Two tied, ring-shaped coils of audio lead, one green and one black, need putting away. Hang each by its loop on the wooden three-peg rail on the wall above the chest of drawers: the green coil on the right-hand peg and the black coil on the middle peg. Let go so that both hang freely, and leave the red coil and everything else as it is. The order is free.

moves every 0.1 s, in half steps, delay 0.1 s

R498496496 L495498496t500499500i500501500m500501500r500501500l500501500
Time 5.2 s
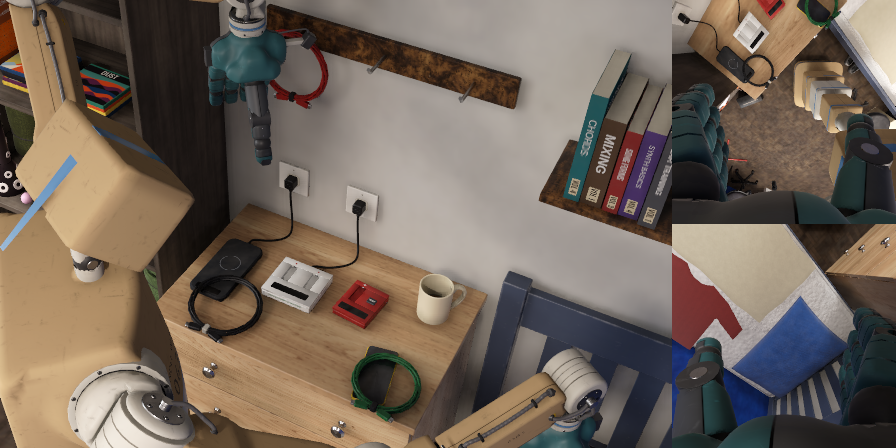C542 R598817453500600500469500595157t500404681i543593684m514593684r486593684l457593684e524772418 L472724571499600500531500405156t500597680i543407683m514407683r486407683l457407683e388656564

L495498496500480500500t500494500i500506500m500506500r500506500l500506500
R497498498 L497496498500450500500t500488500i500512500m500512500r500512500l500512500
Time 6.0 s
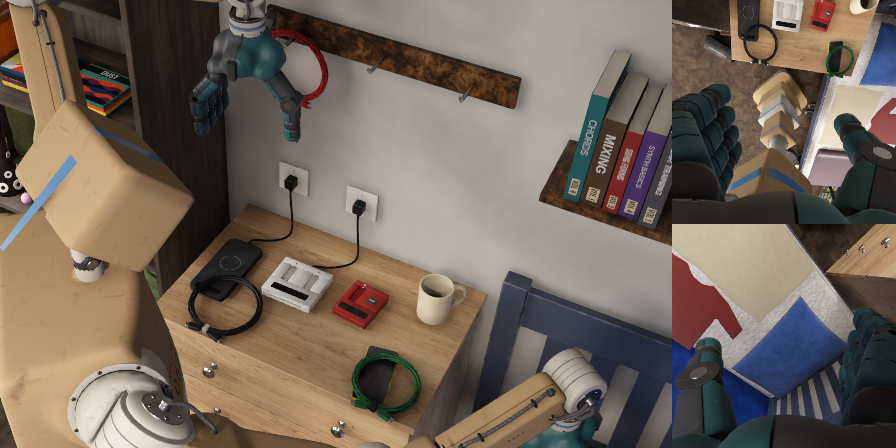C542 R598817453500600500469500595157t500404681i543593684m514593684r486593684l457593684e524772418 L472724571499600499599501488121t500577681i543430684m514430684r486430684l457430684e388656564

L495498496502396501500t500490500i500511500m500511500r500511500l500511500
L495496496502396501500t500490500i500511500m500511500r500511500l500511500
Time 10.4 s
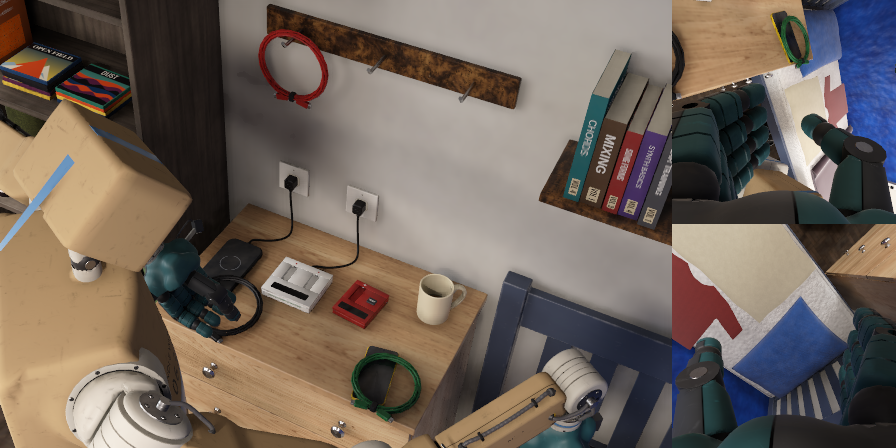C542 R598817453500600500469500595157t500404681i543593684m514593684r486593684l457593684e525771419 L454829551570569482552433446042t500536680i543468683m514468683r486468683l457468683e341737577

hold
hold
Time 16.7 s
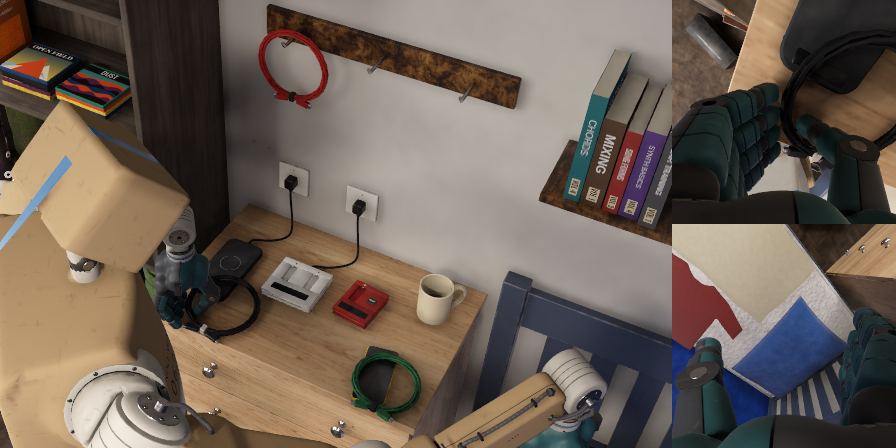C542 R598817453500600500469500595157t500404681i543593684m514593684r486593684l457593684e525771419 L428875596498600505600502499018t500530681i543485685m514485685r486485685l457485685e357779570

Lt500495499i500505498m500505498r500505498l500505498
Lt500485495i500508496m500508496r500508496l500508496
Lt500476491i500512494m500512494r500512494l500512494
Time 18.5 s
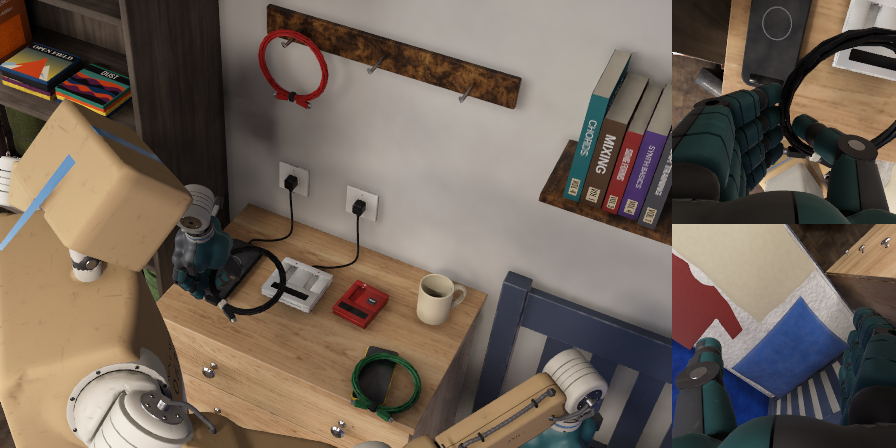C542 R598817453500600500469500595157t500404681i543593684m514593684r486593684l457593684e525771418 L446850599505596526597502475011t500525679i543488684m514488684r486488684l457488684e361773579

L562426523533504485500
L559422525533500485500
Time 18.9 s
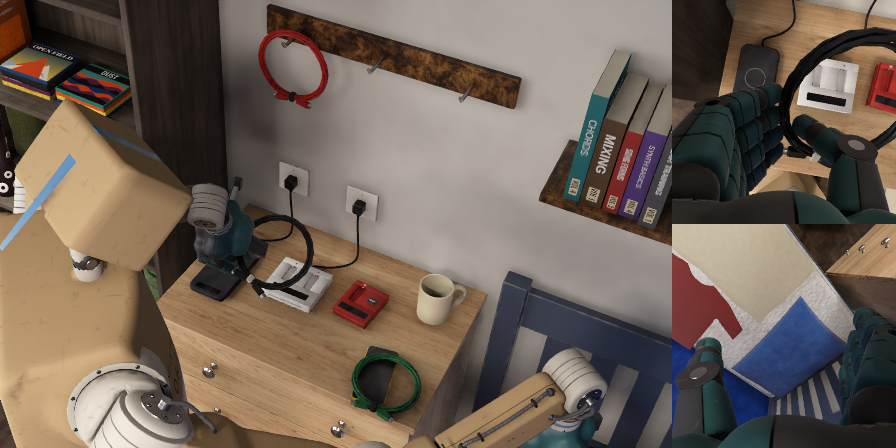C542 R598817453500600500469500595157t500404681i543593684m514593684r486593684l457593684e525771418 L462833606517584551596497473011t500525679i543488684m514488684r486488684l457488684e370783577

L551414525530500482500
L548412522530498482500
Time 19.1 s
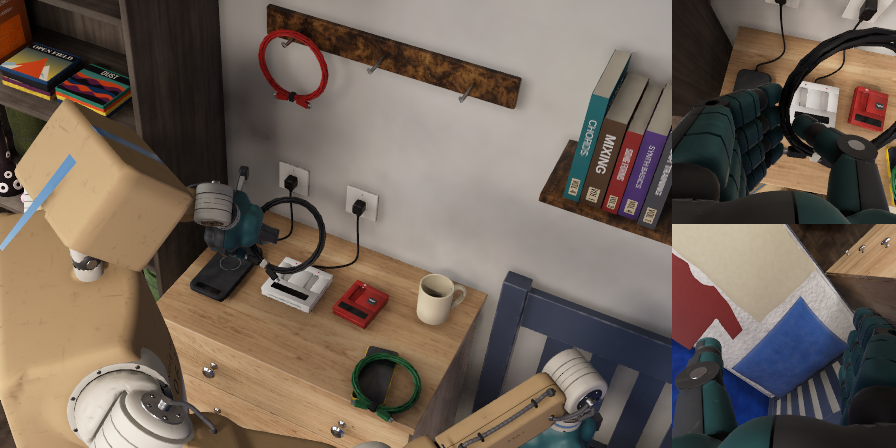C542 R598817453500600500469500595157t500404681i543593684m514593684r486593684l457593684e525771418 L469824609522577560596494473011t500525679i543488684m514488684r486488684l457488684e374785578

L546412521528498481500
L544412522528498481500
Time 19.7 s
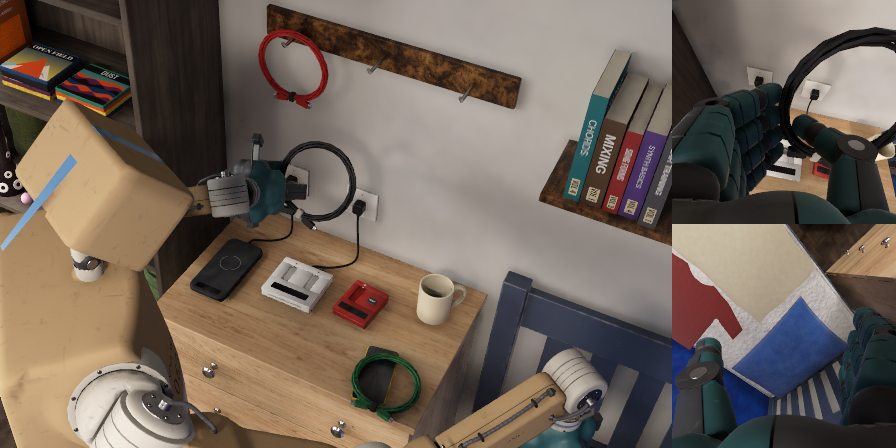C542 R598817453500600500469500595157t500404681i543593684m514593684r486593684l457593684e525772418 L484795617533550580594484471011t500525679i543488684m514488684r486488684l457488684e388792577

L537406517528498481500
L537406517528498481500
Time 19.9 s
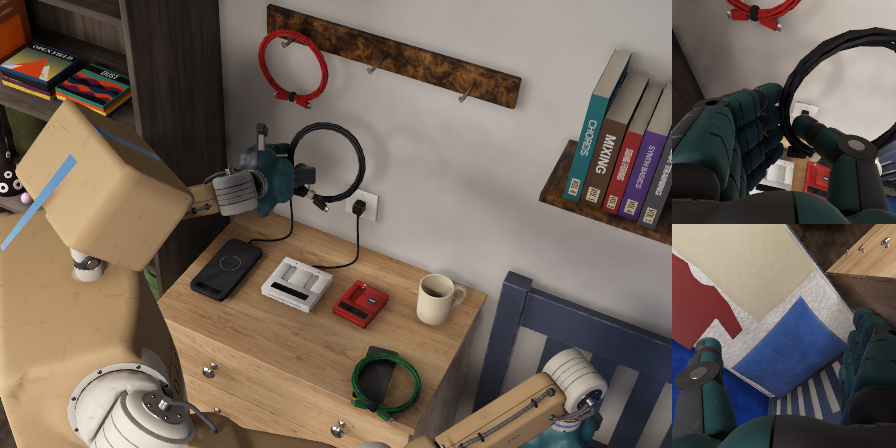C542 R598817453500600500469500595157t500404681i543593684m514593684r486593684l457593684e525772418 L489785620535539585594481471011t500524679i543488684m514488684r486488684l457488684e393793577

L539406518527496483500
L539406521527496483500
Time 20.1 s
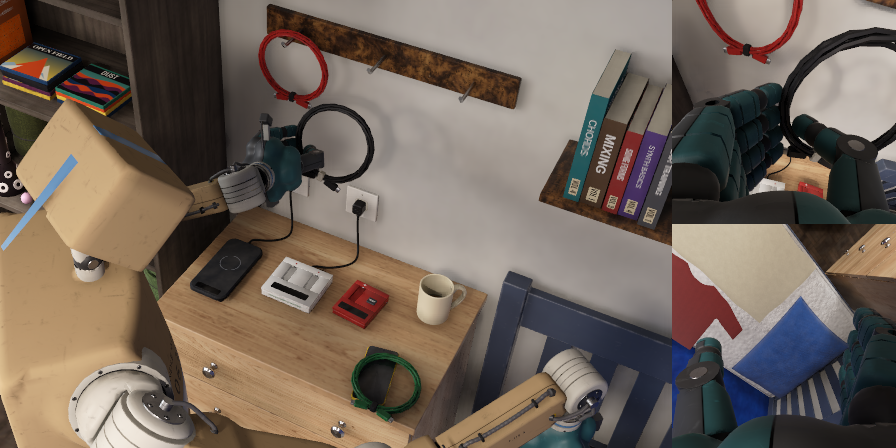C542 R598817453500600500469500595157t500404681i543593684m514593684r486593684l457593684e524772418 L493775622536528589593478469011t500524679i543488684m514488684r486488684l457488684e400795577

L538412522524496483500
L530430519519496487500
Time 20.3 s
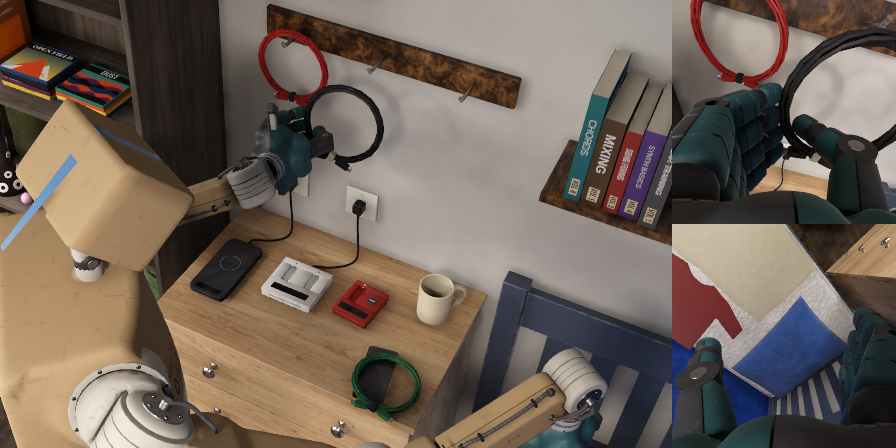C542 R598817453500600500469500595157t500404681i543593684m514593684r486593684l457593684e524772418 L498765625536517592592476469011t500524679i543488684m514488684r486488684l457488684e406795578

L522448514514496491500
R495496496 L511470505509498494500
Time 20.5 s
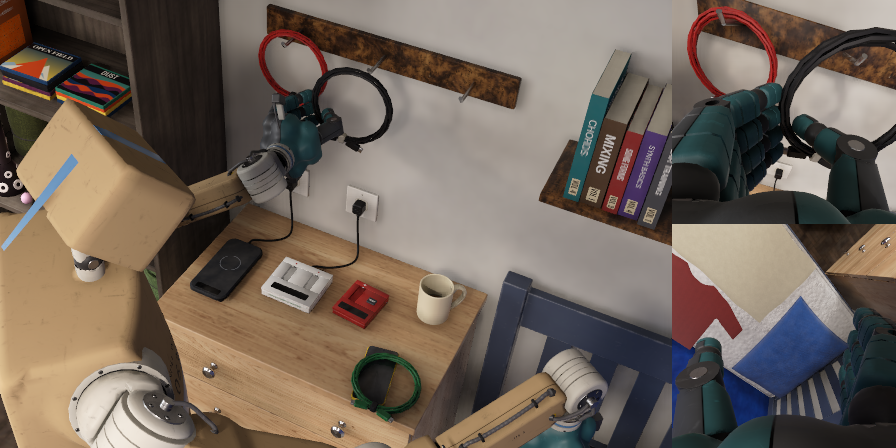C542 R598817453500600500469500595157t500404681i543593684m514593684r486593684l457593684e524772418 L502759628535510593591474469011t500524679i543488684m514488684r486488684l457488684e410794578

hold
hold
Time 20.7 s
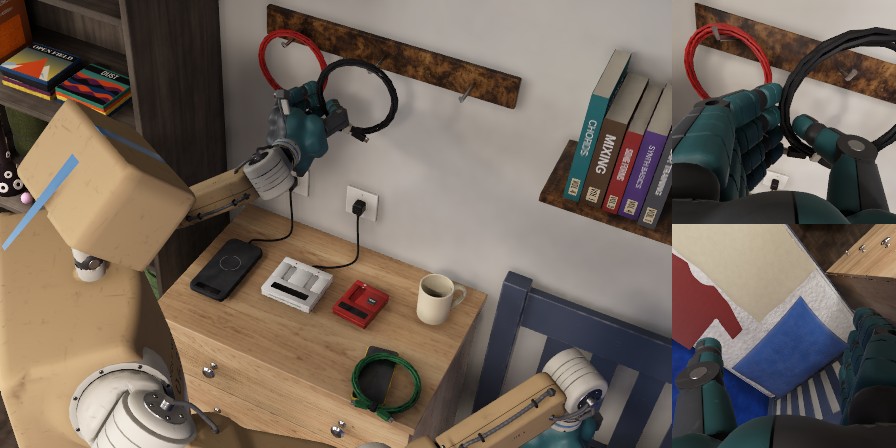C542 R598817453500600500469500595157t500404681i543593684m514593684r486593684l457593684e524772418 L503756628534507594591474469011t500524679i543488684m514488684r486488684l457488684e411795578

hold
hold
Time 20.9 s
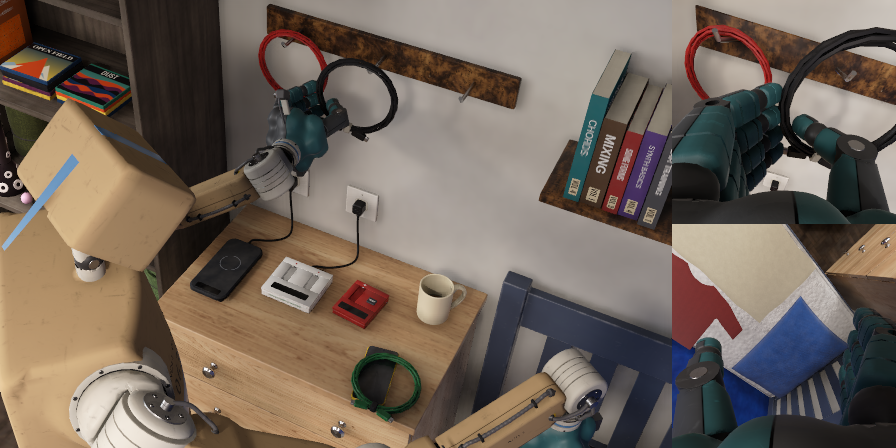C542 R598817453500600500469500595157t500404681i543593684m514593684r486593684l457593684e524772418 L503756628534507594591474469011t500524679i543488684m514488684r486488684l457488684e411795578

hold
L498494496
L496492495
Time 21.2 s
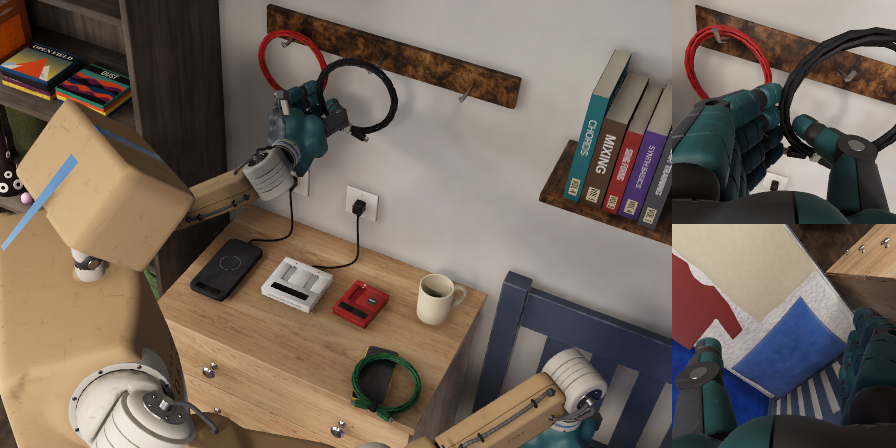C542 R598817453500600500469500595157t500404681i543593684m514593684r486593684l457593684e524772418 L503757628534507594591474468011t500524679i543488684m514488684r486488684l457488684e411795577

hold
hold
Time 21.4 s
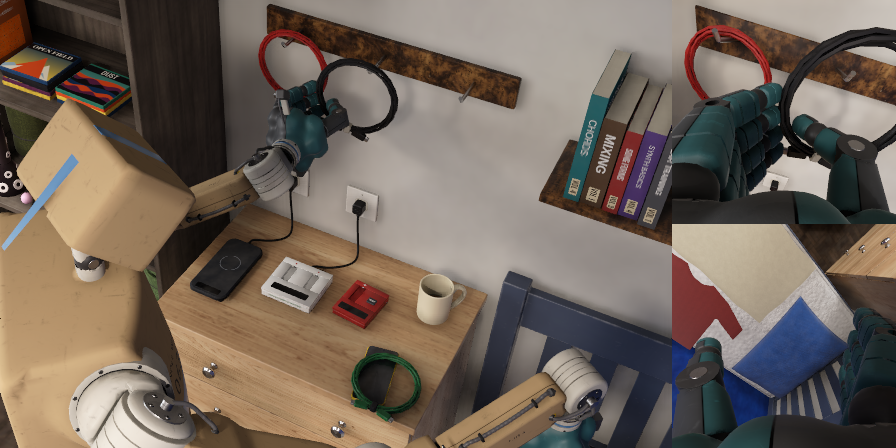C542 R598817453500600500469500595157t500404681i543593684m514593684r486593684l457593684e524772418 L503756628534507594591474468011t500524679i543488684m514488684r486488684l457488684e411795578

hold
L508498516
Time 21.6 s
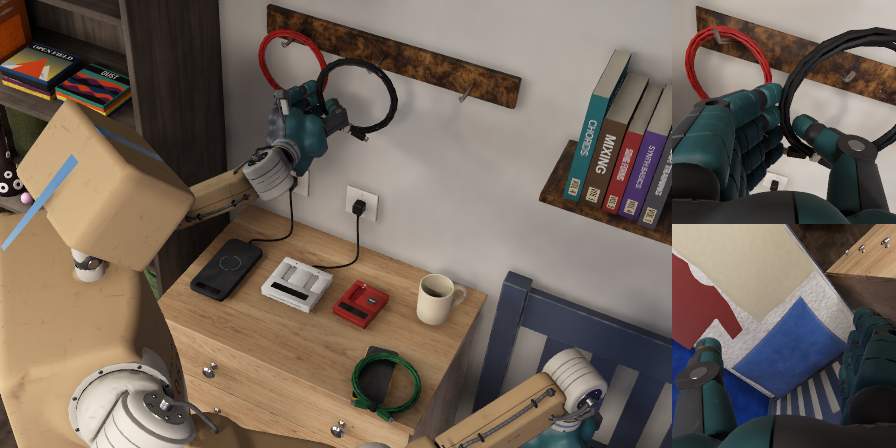C542 R598817453500600500469500595157t500404681i543593684m514593684r486593684l457593684e524772418 L502756628534507594591474468011t500524679i543488684m514488684r486488684l457488684e411795578

L519500536498500499500
L527502551
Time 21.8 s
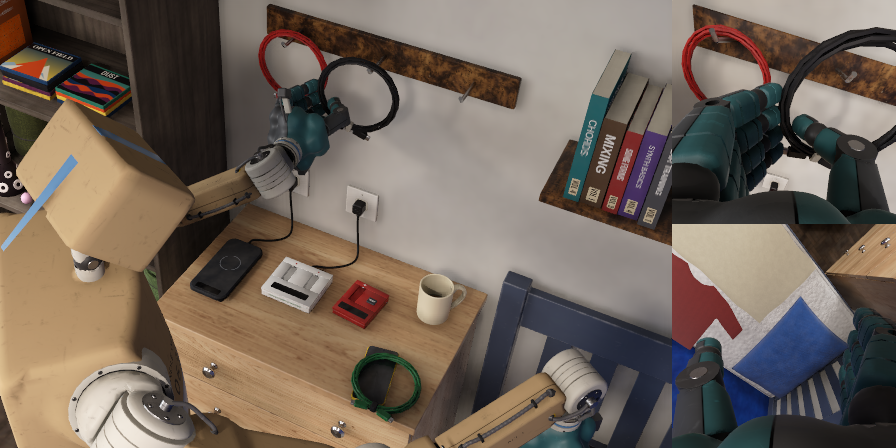C542 R598817453500600500469500595157t500404681i543593684m514593684r486593684l457593684e524772418 L505757632534507594591473469011t500524679i543488684m514488684r486488684l457488684e411792580

L531504559498498499500
L531506559496498499500
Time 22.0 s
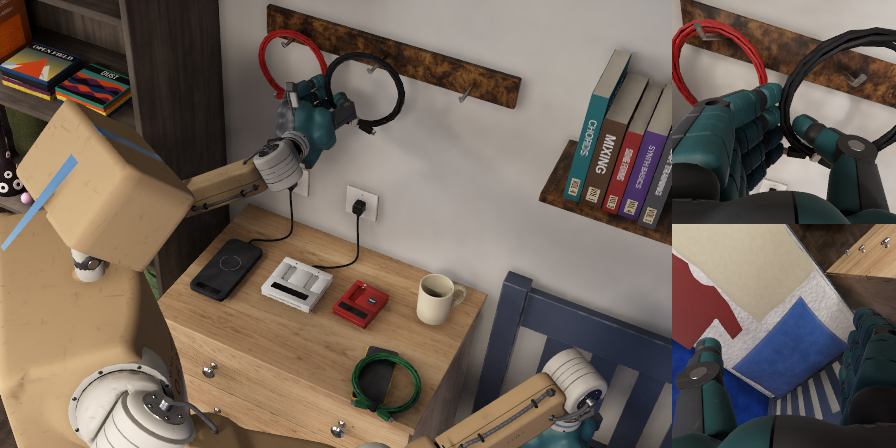C542 R598817453500600500469500595157t500404681i543593684m514593684r486593684l457593684e524772418 L509758639534508594591473469011t500524679i543488684m514488684r486488684l457488684e413790583

L528512550
L518520533
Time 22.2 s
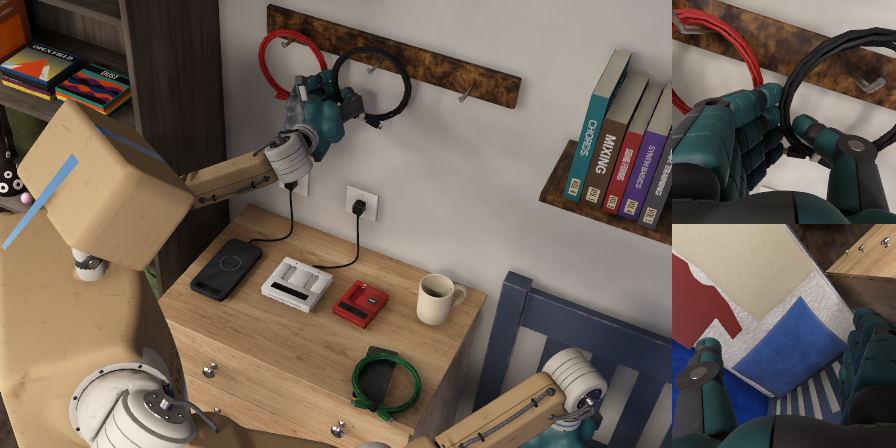C542 R598817453500600500469500595157t500404681i543593684m514593684r486593684l457593684e524772418 L512760645533510594592473470011t500524679i543488684m514488684r486488684l457488684e415787585

L507530517
L499526504
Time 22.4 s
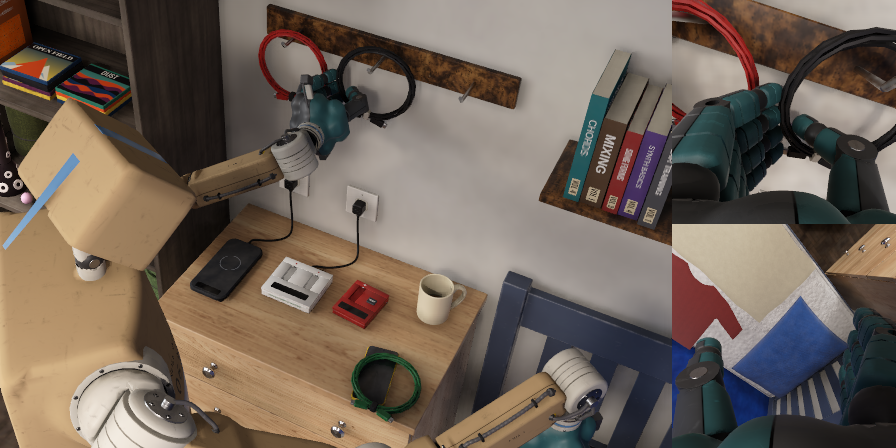C542 R598817453500600500469500595157t500404681i543593684m514593684r486593684l457593684e524772418 L514763648533510594591473470011t500524679i543488684m514488684r486488684l457488684e415789584

L498516499
L498506496
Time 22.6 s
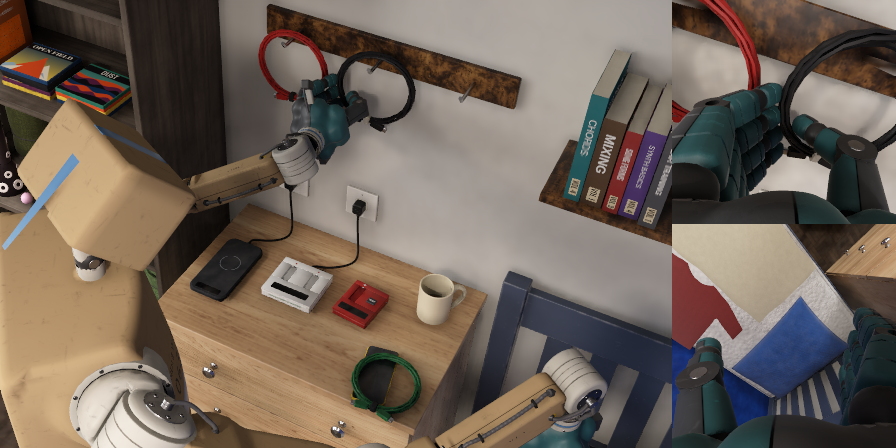C542 R598817453500600500469500595157t500404681i543593684m514593684r486593684l457593684e524772418 L513766648533509594591473470011t500524679i543488684m514488684r486488684l457488684e415790582

L498500496498500499500
hold
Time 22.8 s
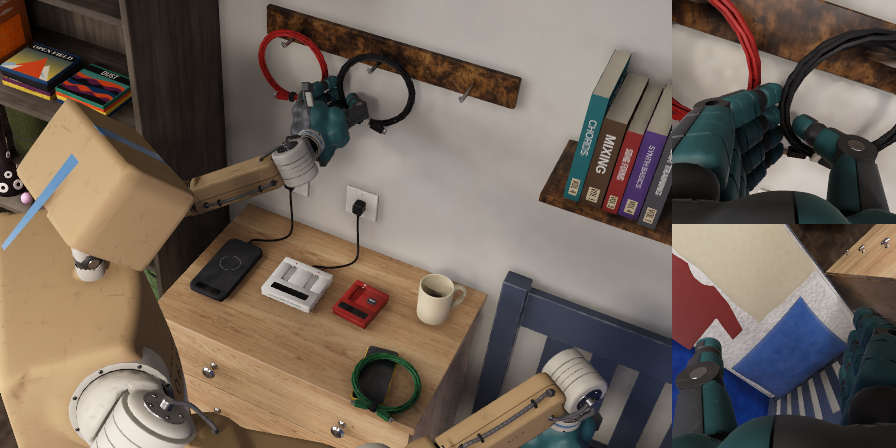C542 R598817453500600500469500595157t500404681i543593684m514593684r486593684l457593684e524772418 L513766648533510594591473470011t500524679i543488684m514488684r486488684l457488684e415790582

hold
hold
hold
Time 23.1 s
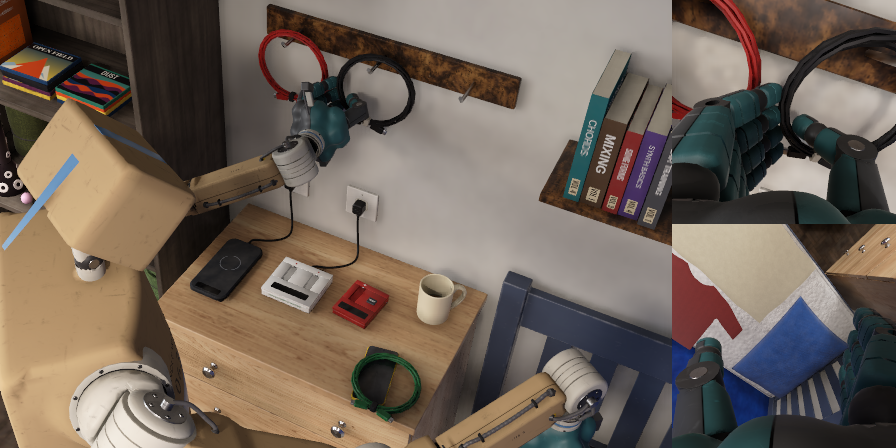C542 R598817453500600500469500595157t500404681i543593684m514593684r486593684l457593684e524772418 L514766648533510594591472470011t500524679i543488684m514488684r486488684l457488684e415790582

L497492498
L495492496
hold
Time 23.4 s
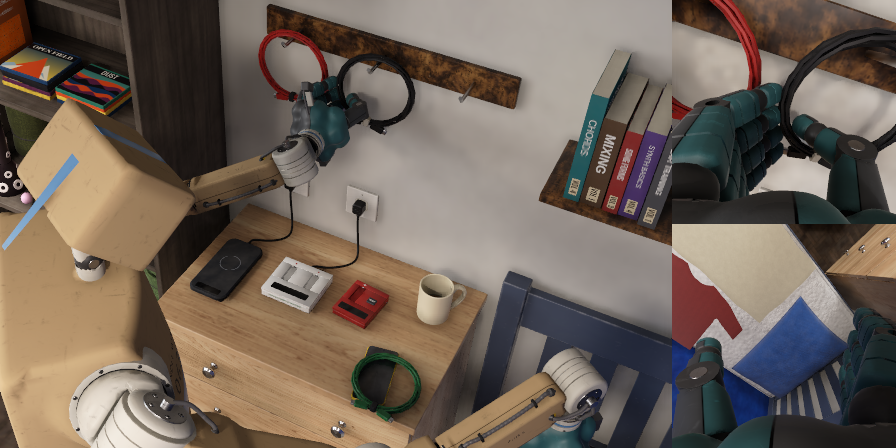C542 R598817453500600500469500595157t500404681i543593684m514593684r486593684l457593684e524772418 L513766648533510594591472470011t500524679i543488684m514488684r486488684l457488684e414790583

hold
hold
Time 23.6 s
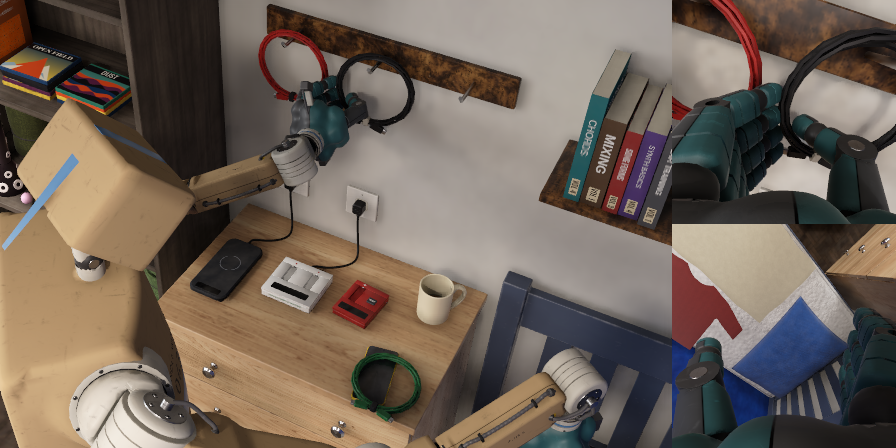C542 R598817453500600500469500595157t500404681i543593684m514593684r486593684l457593684e524772418 L513766648533510594591472470011t500524679i543488684m514488684r486488684l457488684e414790583

Lt500488496i500506498m500505498r500506498l500505498
Lt500500501i500499500m500499500r500499500l500499500
Lt500501500
Lt500502500i500499500m500499500r500499500l500499500
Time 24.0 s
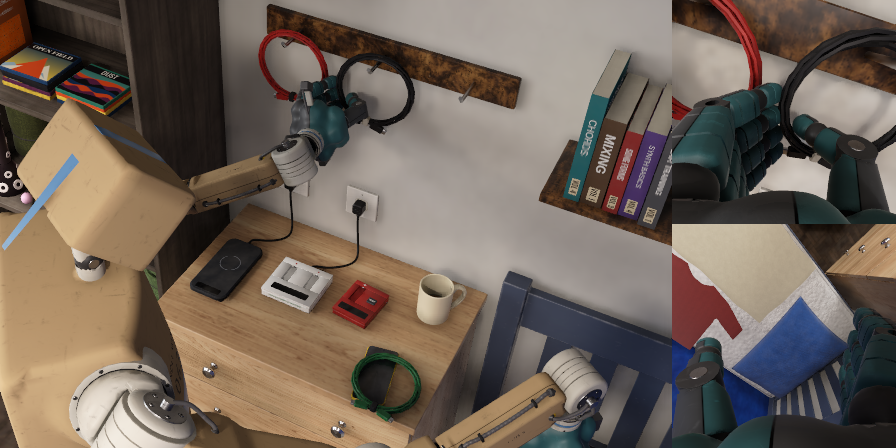C542 R598817453500600500469500595157t500404681i543593684m514593684r486593684l457593684e524772418 L513766648533510594591472470013t500526680i543487684m514487684r486487684l457487684e414790583

Lt500502499i500498499m500498499r500499499l500498499
Lt500502499m500497499r500498499l500497499
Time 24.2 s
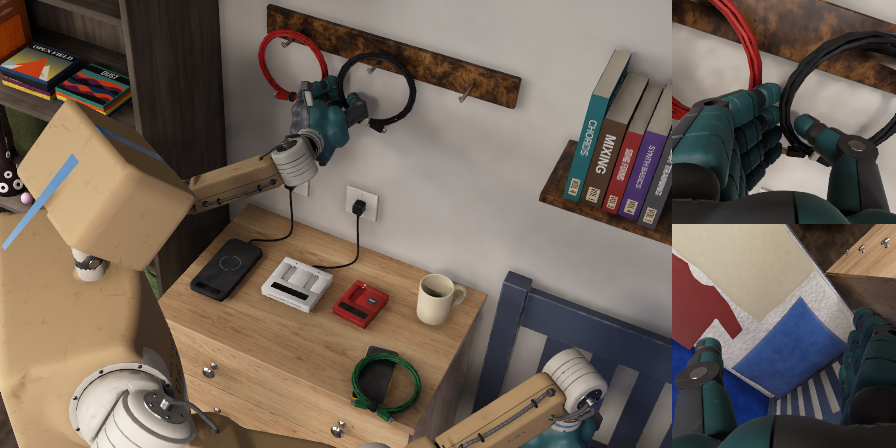C542 R598817453500600500469500595157t500404681i543593684m514593684r486593684l457593684e524772418 L513766648533510594591472470015t500527680i543486684m514486684r486486684l457486684e414790583

Lt500508500i500489500m500489500r500489500l500491499
Lt500509501i500488500m500488500r500488500l500486500
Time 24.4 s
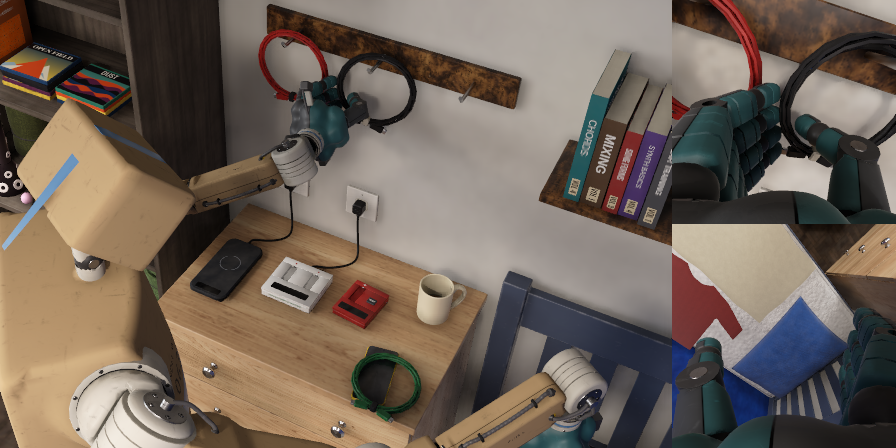C542 R598817453500600500469500595157t500404681i543593684m514593684r486593684l457593684e524772418 L513766648533510594591472470018t500528679i543484683m514484683r486484683l457484683e414790583

Lt500506501l500490500
Lt500502501
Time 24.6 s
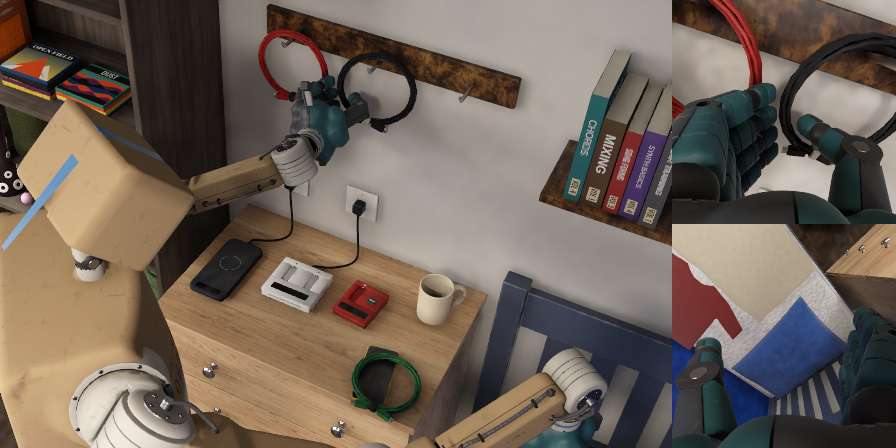C542 R598817453500600500469500595157t500404681i543593684m514593684r486593684l457593684e524772418 L513766648533510594591472470031t500533680i543476684m514476684r486476684l457476684e414790583

Lt500499501
Lt500497500
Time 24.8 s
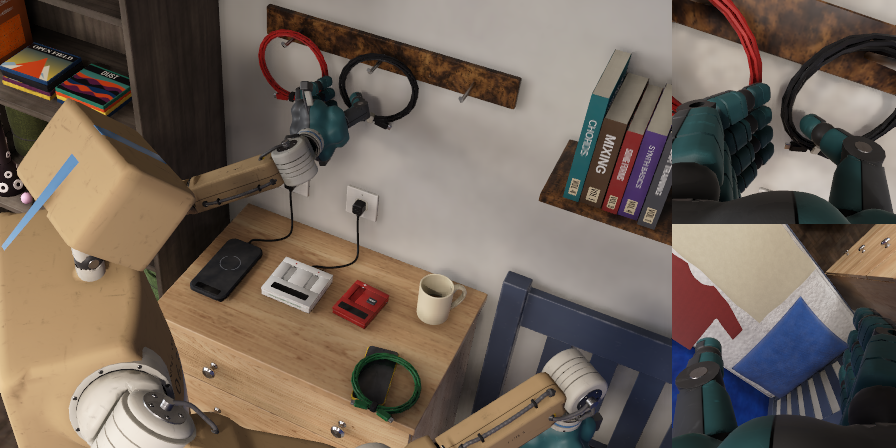C542 R598817453500600500469500595157t500404681i543593684m514593684r486593684l457593684e524772418 L513766648533510594591472470035t500534680i543473684m514473684r486473684l457473684e414790583

Lt500496500
hold
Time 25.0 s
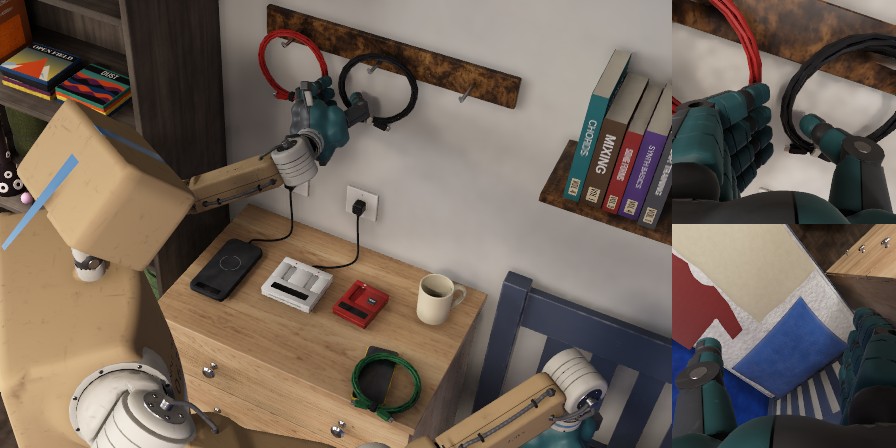C542 R598817453500600500469500595157t500404681i543593684m514593684r486593684l457593684e524772418 L513766648533510594591472470034t500533680i543473684m514473684r486473684l457473684e414790583

hold
hold
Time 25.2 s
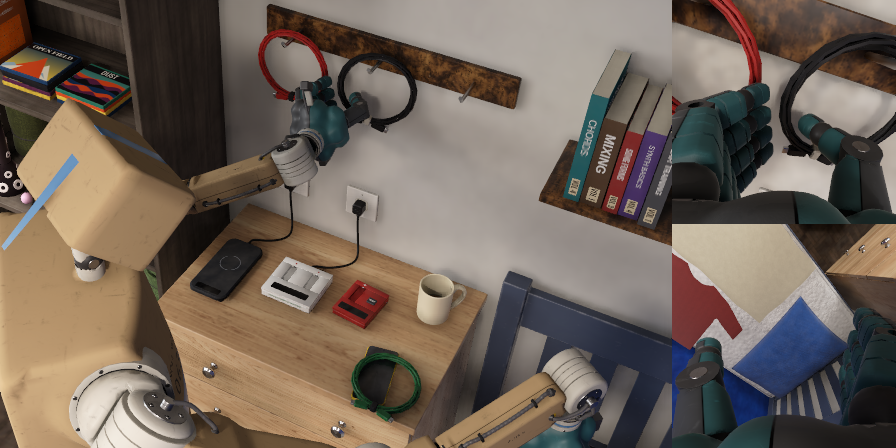C542 R598817453500600500469500595157t500404681i543593684m514593684r486593684l457593684e524772418 L513766648533510594591472470032t500531680i543473684m514473684r486473684l457473684e414790583

hold
hold
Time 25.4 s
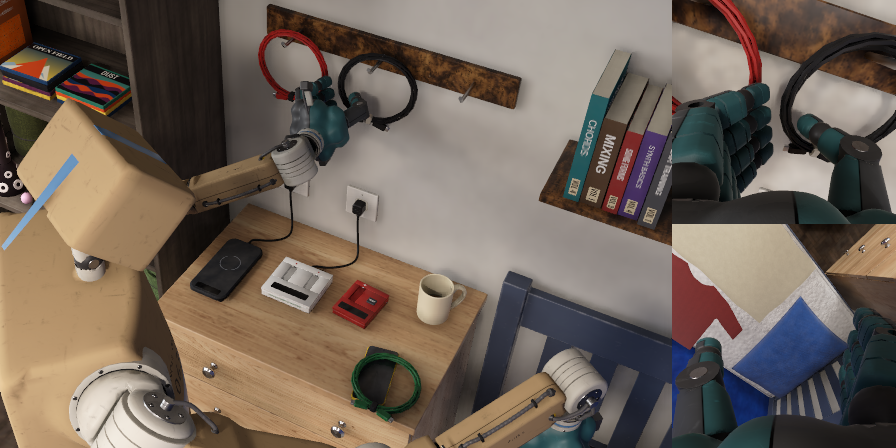C542 R598817453500600500469500595157t500404681i543593684m514593684r486593684l457593684e524772418 L513766648533510594591472470032t500531680i543473684m514473684r486473684l457473684e414790583

L490490480t500503500i500497500m500497500r500497500l500497500
L482488460t500505500i500495500m500495500r500495500l500495500
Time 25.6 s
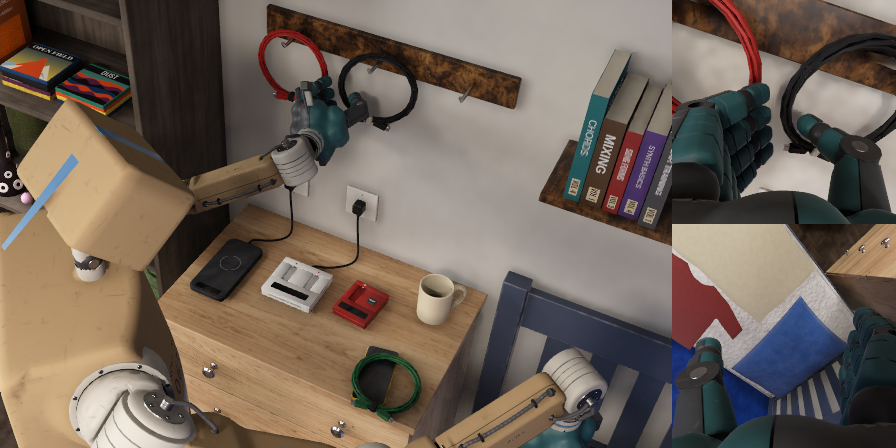C542 R598817453500600500469500595157t500404681i543593684m514593684r486593684l457593684e524772418 L513766648533510594591472470032t500531680i543473684m514473684r486473684l457473684e414790582

L483506438493502503500i500495500m500495500r500495500l500495500
L488530425483504507500
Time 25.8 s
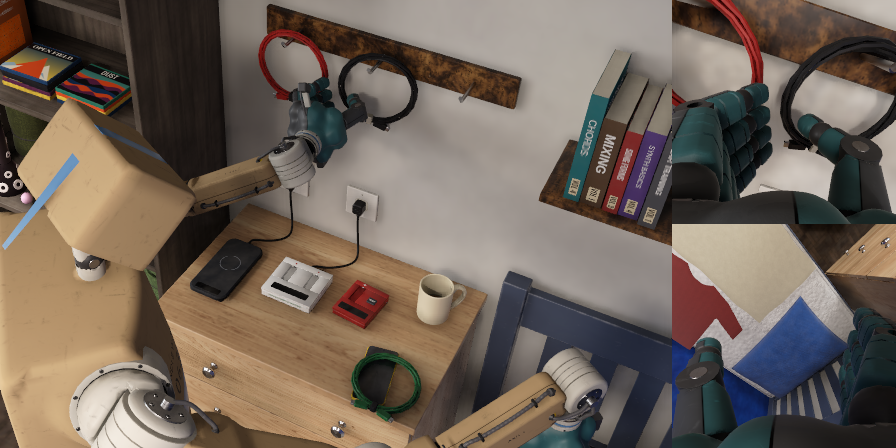C542 R598817453500600500469500595157t500404681i543593684m514593684r486593684l457593684e524772418 L511765642534511593591472470037t500533680i543470684m514470684r486470684l457470684e414793580

L499552423475504511500
L510564431471506513500
